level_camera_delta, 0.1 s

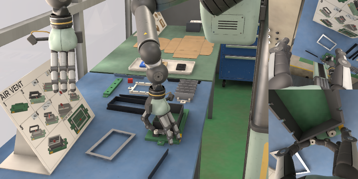R 69 653 1154, -1 100 -1, 79 0 -62, 12, tips 0 -17 128, 23 82 144, 0 13 130, -23 78 145. L -201 354 955, 0 100 -1, -6 1 100, 126, tips 0 76 145, 23 -74 147, 0 -74 147, -23 -74 147. Base. Camera 679, -1 38 92, 100 2 0

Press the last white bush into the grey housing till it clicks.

R500510500500500500488t500518489i500500500m500470475r500500500 L500500500500500500500 B500500500
